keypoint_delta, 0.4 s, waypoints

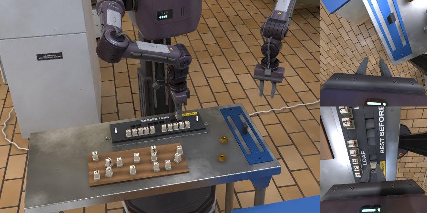R 30 1068 1546, 0 100 0, -19 0 98, 15. L 389 999 1565, 0 100 0, -92 0 38, 34. Base. Camera 1118, -2 55 83, 100 4 0

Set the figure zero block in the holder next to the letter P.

R499505499497499515503499486 L500500500500500500500500500 B500500500
